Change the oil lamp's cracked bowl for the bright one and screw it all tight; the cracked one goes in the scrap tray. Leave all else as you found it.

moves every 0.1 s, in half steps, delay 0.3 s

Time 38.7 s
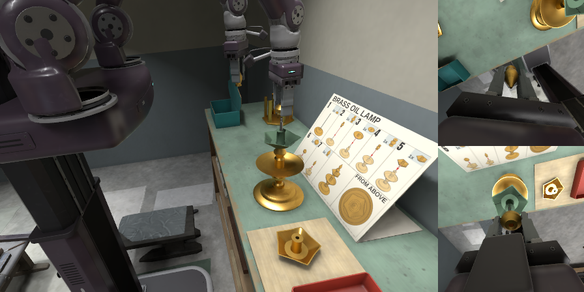C529 R538561404501600500514500401043e493458376 L512554460500600499455500411029e469441448

R535522415
R533542421
R529560430
R525574437
R522582444
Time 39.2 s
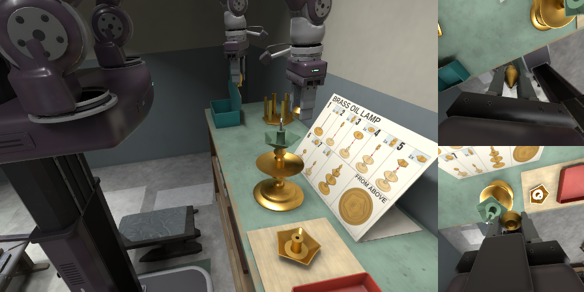C529 R547561384500600501514501401043e500459364 L512554460500600499455500411029e470441448

R519588448
R519590452
R518590454e537576479 Le501502498
R518592454e534580475
R518590454
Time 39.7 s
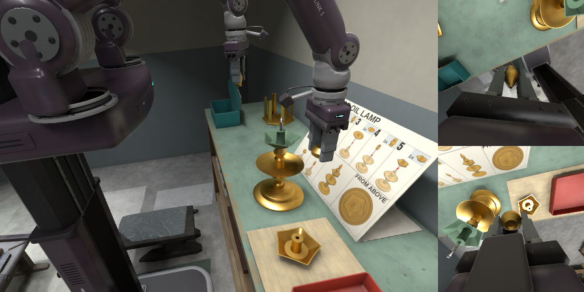C529 R555583369500600501514501401043e510476357 L512554460500600499455500411029e470441448

R516592455
R515592461
R512598469
R508598479
R502588490
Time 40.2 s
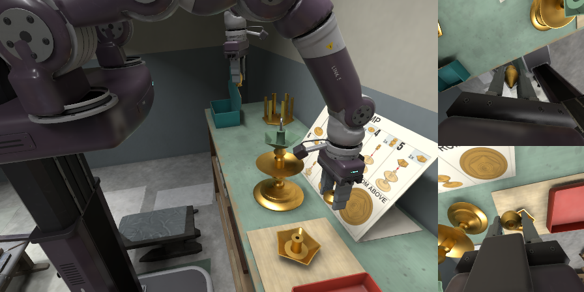C529 R560608356499600501514501401043e516500350 L512554460500600499455500411029e469441448

R500570497
R497550500
R496532502
R498514503
hold
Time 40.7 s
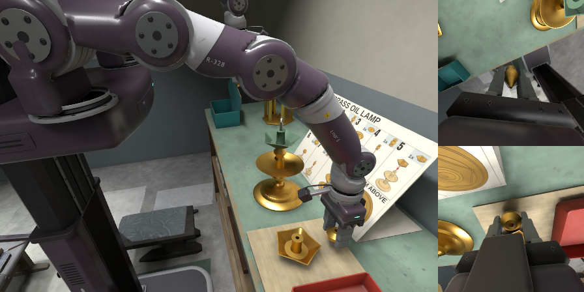C529 R562631352499600501514501401043e514525347 L512554459500600499455500411029e469441448

R497500500
hold
R497500500500500500515
hold
hold
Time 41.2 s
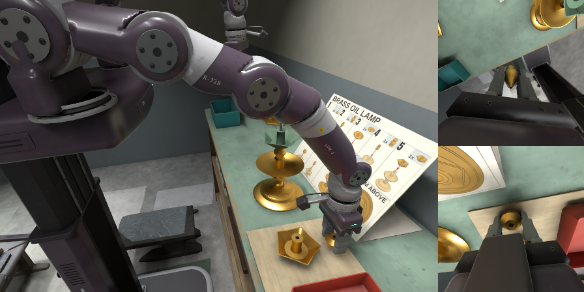C529 R562634353500600500514500401043e513527348 L512554460500600499455500411029e469441448

hold
R498494499
R498474499
R497450500
R494422508
R487400518
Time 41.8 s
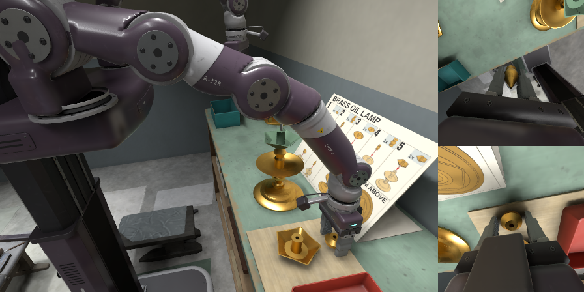C529 R562634353500600500514500401058e513525348 L512554460500600499455500411029e469441448

R482392529
R477392540 L497496500501500498500
R477394547
R477398547
R478398546
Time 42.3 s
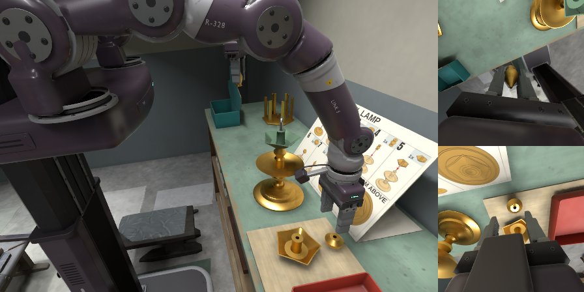C529 R560611357501600500514500401058e515496352 L512554460500600500455500411029e469441448

R475398546
R475398546
R476398549
R473404557
R469416566
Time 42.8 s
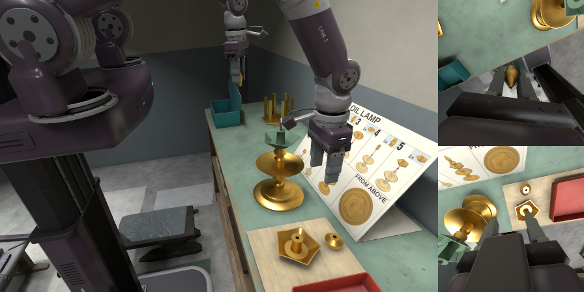C529 R554584370501600500514500401058e508471359 L512554460501600500455500411029e469441448

R463438577
R458460588
R456482591
R458494588
R469508566
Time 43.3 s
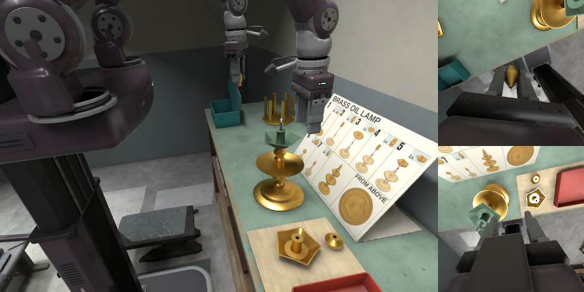C529 R546563388501600500514500401058e497458368 L512554460501600500455500411029e469441448

R480516540 L497498498
R490512518
R495506504
hold
hold
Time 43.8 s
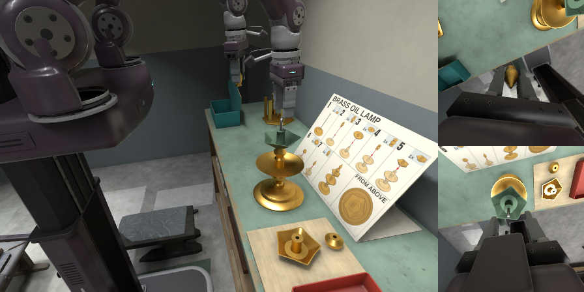C529 R538564405500600499514499401058e494460377 L512554460501600500455500411029e469441448

hold
R498514499500500500486
R498532499
R500554497
R498568496
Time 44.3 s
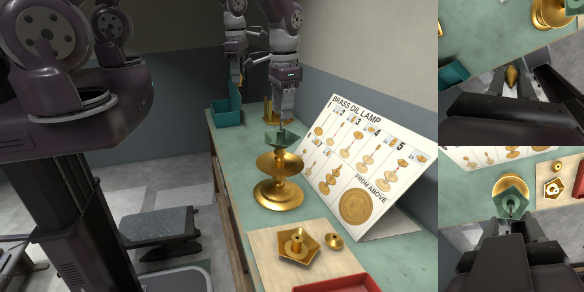C529 R538564405500600500514500401058e495461378 L512554460501600500455500411029e469441448

R497564498
R498550499
R497528498
R497510498
hold
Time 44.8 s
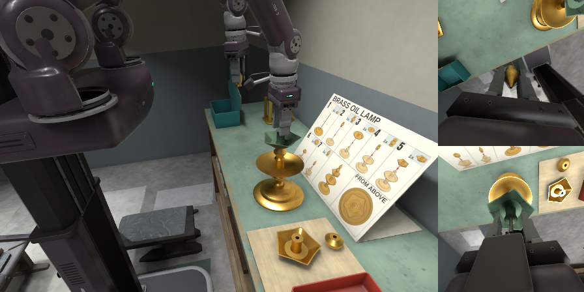C529 R538580406500600500514500401044e499472380 L512554460501600500455500411029e469441448

hold
hold
R500498497500500500460
R498498499500500500460
R497498498500500500468
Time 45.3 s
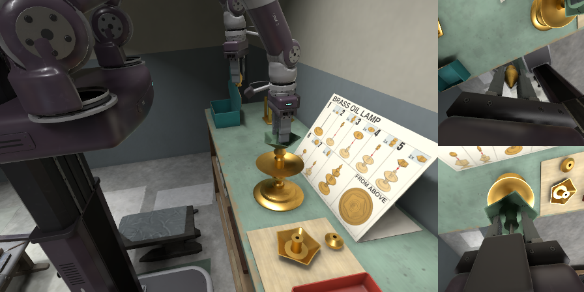C529 R538583406500600500514500401044e499473380 L512554460501600500455500411029e469441448

hold
R497488498
R497470498
R498450499
R497442498
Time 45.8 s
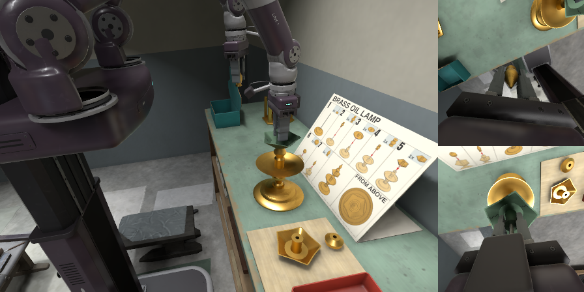C529 R538582405500600500514500401025e499472380 L512554460501600500455500411029e469441448

R498436499
R500438497
R500436497
R498436499
R499442492
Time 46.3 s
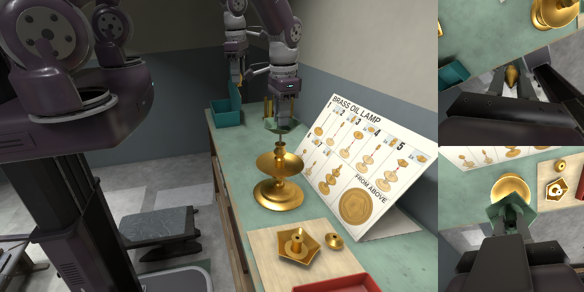C529 R538568405500600500514500401025e495462378 L512554460501600500455500411029e469441448

R500450478
R502462455
R506476429
R508494405
R509510396
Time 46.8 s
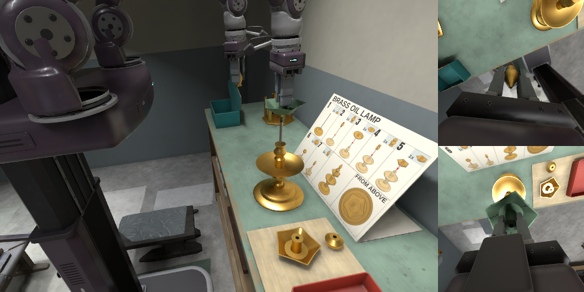C529 R538554401500600500515500401025e491453373 L512554460501600500455500411029e469441448

R508524394
R507534395
R508546398
R509552404
R506558404
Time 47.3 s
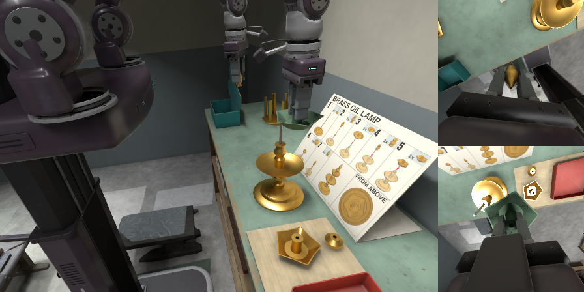C529 R541558374500600501514501401025e495451359 L512554460501600500455500411029e469441448

R506558407
R506560407
R507560410
R507562410
R505562409
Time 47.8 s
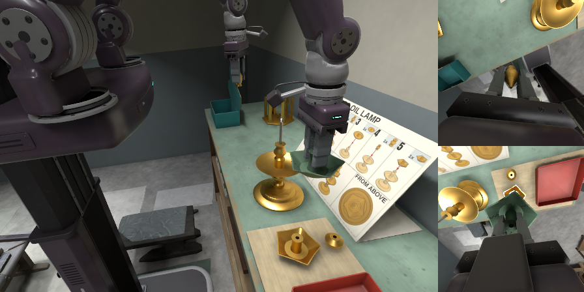C529 R544574349500600501514501401025e503460345 L512554460501600500455500411029e469441448

R505562409
R507560410
R508562408
R508562408
R506562414
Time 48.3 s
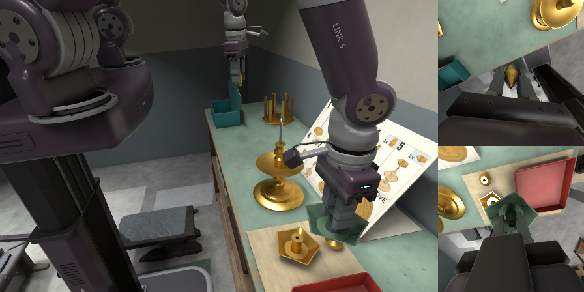C529 R547591325500600501514501401025e509475330 L512554459501600500455500411029e469441448

R507566417
R505570433
R503572458
R499576480
R499574494
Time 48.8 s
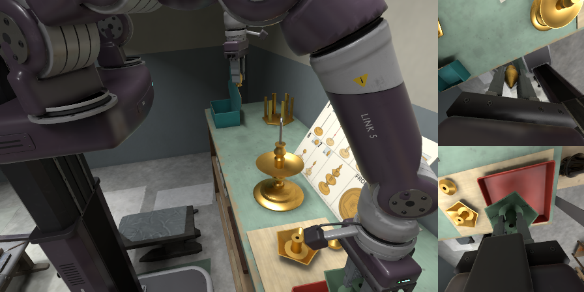C529 R550609302500600501514501401025e511496315 L512554459501600500455500411029e469441448

R497562500
R498544503
R498522503498500499500
hold
R499498502
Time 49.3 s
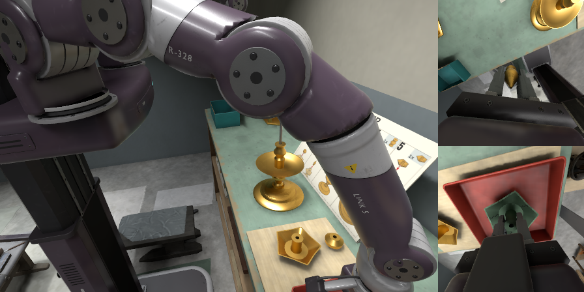C529 R550628300500600501514501401025e510515314 L512554459501600500455500411029e469441448

hold
hold
R497496500
hold
R498496503
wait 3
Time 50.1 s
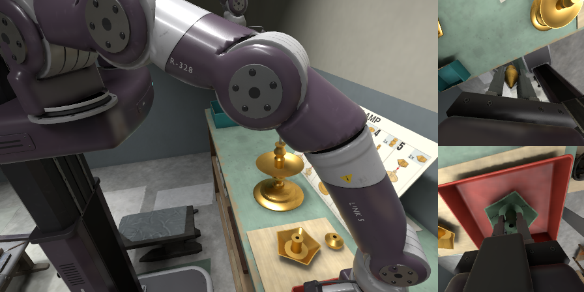C529 R550629300500600500514500401025e510516314 L512554459501600500455500411029e469441448

R497498500
R497502500
R497496500
hold
hold
R499496502
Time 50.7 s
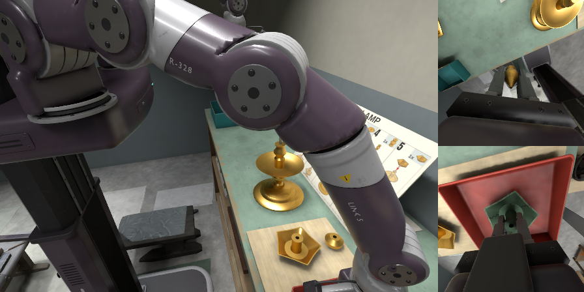C529 R550629300500600500514500401025e510516314 L512554459501600500455500411029e469441448

hold
hold
R497498500500500500519
hold
hold
hold
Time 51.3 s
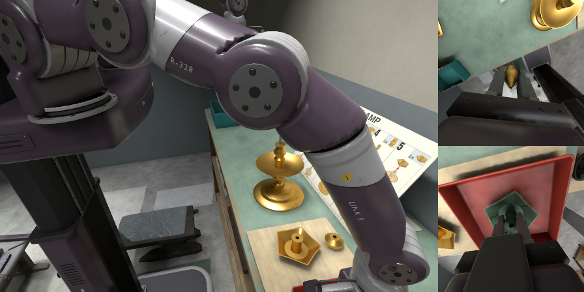C529 R550629300500600500514500401030e510516314 L512554459501600500455500411029e469441448

hold
R499482502
R498462503
R497450505
R493448510
R491456528
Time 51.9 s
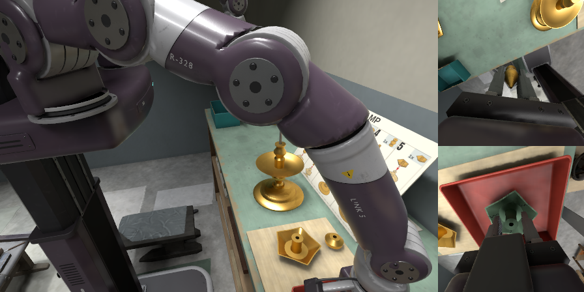C529 R550625300500600500514500401044e510512314 L512554459501600500455500411029e469441448

R486472549
R481486572
R476494593
R472498603
R472498603
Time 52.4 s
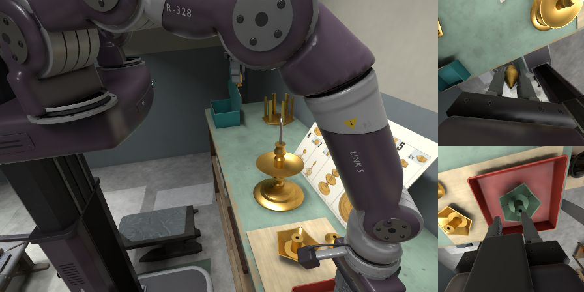C529 R547616310500600500514500401044e512500320 L512554459501600500455500411029e469441448

R471498604
R471498604
R475500592
R478504573
R484514550
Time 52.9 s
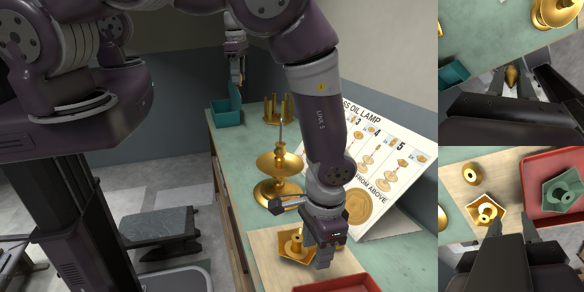C529 R540616338500600499514499401044e513494339 L512554459501600500455500411029e469441448

R492524526503500500500
R496520509
hold
hold
hold
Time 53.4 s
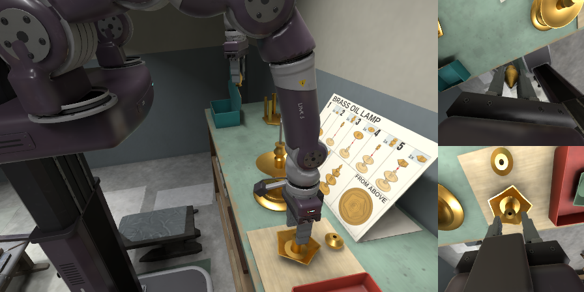C529 R537620349500600500514500401044e513498347 L512554460501600500455500411029e469441448

R502516501
R505536503
R503544502
R502538501
R498522499
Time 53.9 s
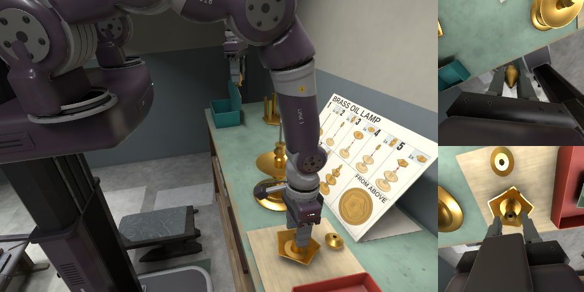C529 R538625350500600500514500401044e513502347 L512554460501600500455500411029e469441448

hold
R497498500
hold
R498498499500500500460
R498498499500500500460
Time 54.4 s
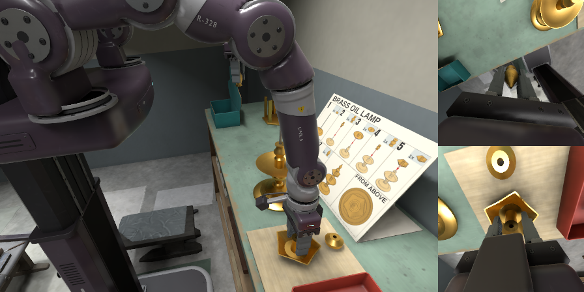C529 R538630350500600500514500401044e513507347 L512554460501600500455500411029e469441448

R498498499500500500460
R498498499500500500490
R498496499500500500490
R497478500500500500490
R499454502
R499428504
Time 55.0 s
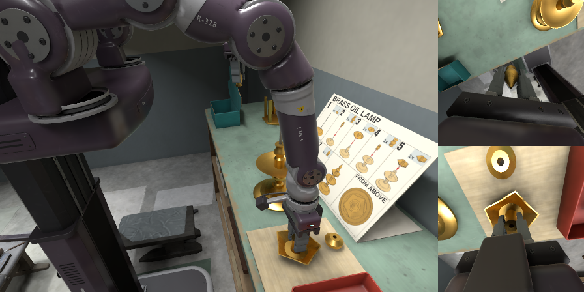C529 R538630350500600500514500401025e513507347 L512554460501600500455500411029e469441448

R497408508
R497400518
R498398530
R500402539
R500402546
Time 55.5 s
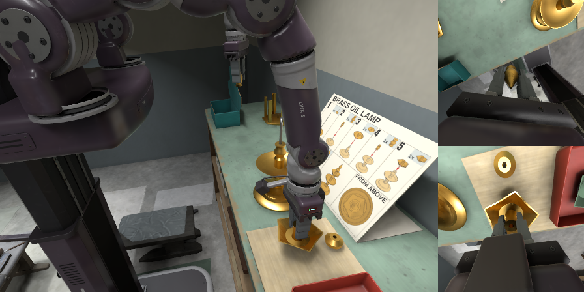C529 R538613351500600500514500401025e512489349 L512554459501600500455500411029e469441448

R498404548
R497406547
R498406548
R500406546
R498408548
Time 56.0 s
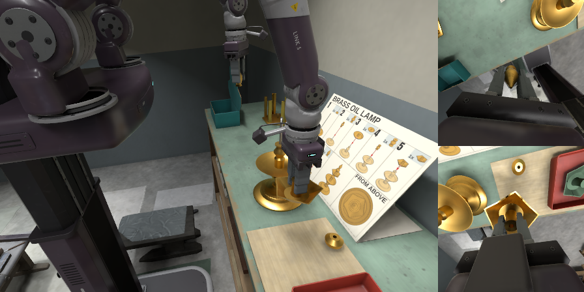C529 R538588362500600500514500401025e504467356 L512554460501600500455500411029e469441448

R498410555
R497424567
R499440578
R500460590
R498478597
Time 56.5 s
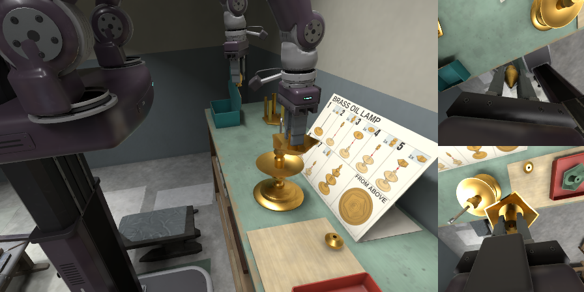C529 R538564376500600500514500401025e494453362 L512554460501600500455500411029e469441448

R499492592
R498500577
R499508550
R499516526
R499510509
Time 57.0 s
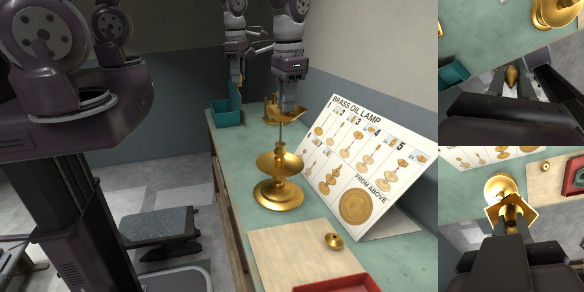C529 R538557398499600499514499401025e492455372 L512554460501600500455500411029e469441448

R497502500501500498500
hold
hold
hold
hold
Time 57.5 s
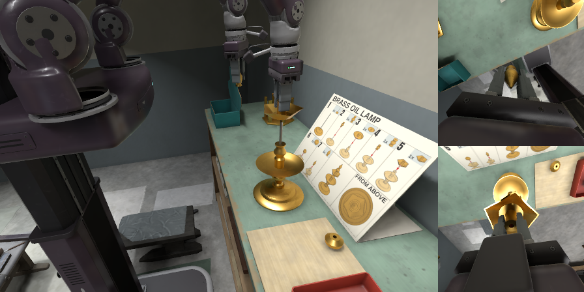C529 R537560406500600500514500401025e493458376 L512554460501600500455500411029e469441448

R498496496
hold
R498496496
hold
hold
hold
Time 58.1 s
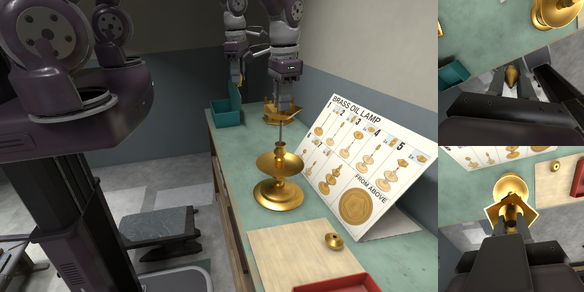C529 R537560406500600500514500401025e493458376 L512554460501600500455500411029e469441448

R500500497
R500504497
R500506497
R498506499
R497508498
R497504498
hold
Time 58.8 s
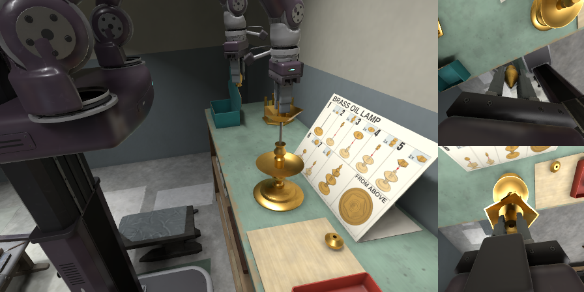C529 R538562405500600500514500401025e493459377 L512554460501600500455500411029e469441448

hold
R498498499498500499500
R497502500494500498500
R496506502490500498500
R498506503491500499500
R497506500496500499500
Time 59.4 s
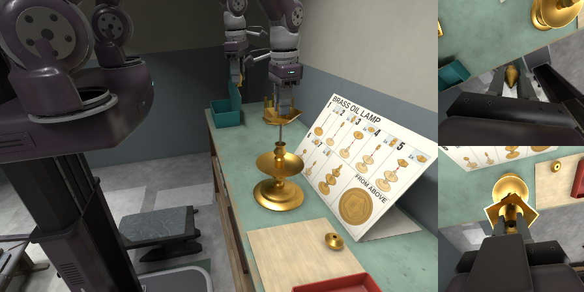C529 R538563405500600499514499401025e493460377 L512554460501600500455500411029e469441448

R497508500
R497508498507500500500
R498506496513500502500
R498502496512500501500
R498498496
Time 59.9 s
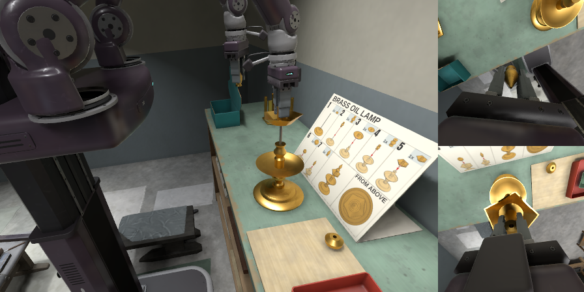C529 R538566406501600493514493401025e494463379 L512554460501600500455500411029e469441448

hold
hold
R497514498
R497532498
R497540498
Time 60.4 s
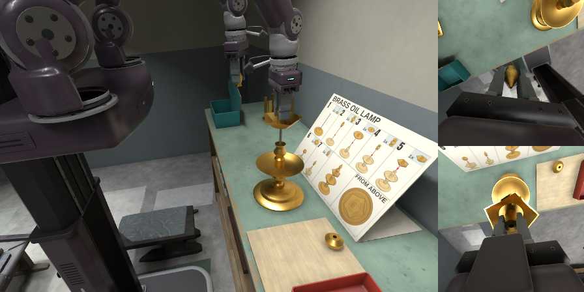C529 R538567406501600500514500401025e494462377 L512554460501600500455500411029e469441448

R498538499502500501500
R498540499
R497540498500500500500
R497532498
R497520498
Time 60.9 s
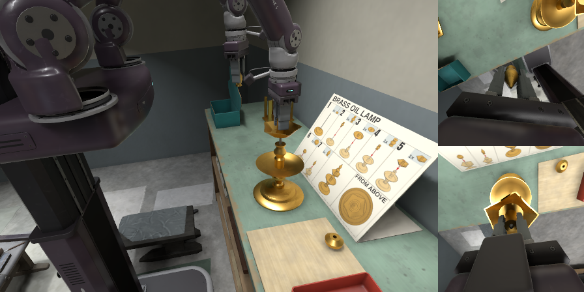C529 R538576406500600500514500401025e497470379 L512554460501600500455500411029e469441448

R497510498
hold
hold
hold
R498498499
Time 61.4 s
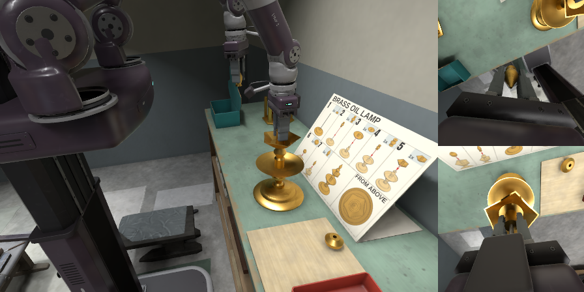C529 R538583406500600500514500401025e499474380 L512554460501600500455500411029e469441448

hold
hold
hold
R497496498
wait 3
R498498499500500500533
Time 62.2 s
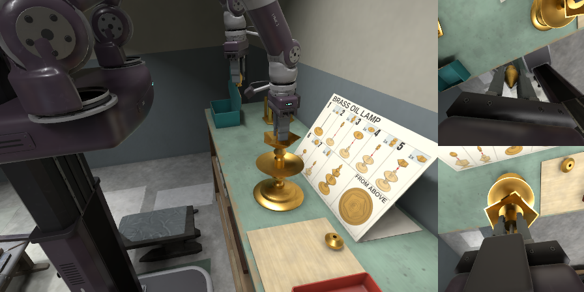C529 R538583406500600500514500401025e499473380 L512554460501600500455500411029e469441448

hold
hold
hold
R498494496
R498478496
R497458498
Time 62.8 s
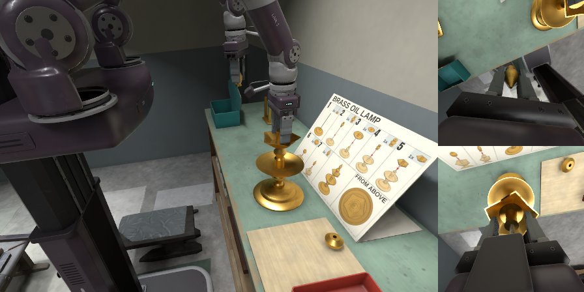C529 R538583406500600500514500401058e499474380 L512554460501600500455500411029e469441448

R497432498
R500414497
R500424493
R504442483
R514464463
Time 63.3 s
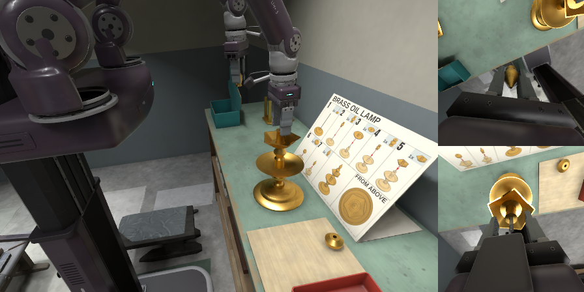C529 R538572406500600500515500401058e495464378 L512554460501600500455500411029e469441448

R523482446
R527500433
R529516427
R531540424
R530560426
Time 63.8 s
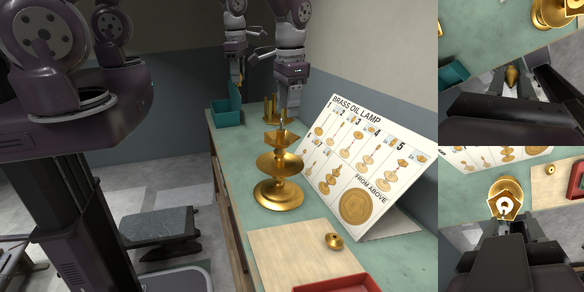C529 R542561397500600500515500401058e496458371 L512554460501600500455500411029e469441448

R526574431
R525582437
R524586441
R523586443
R522588444
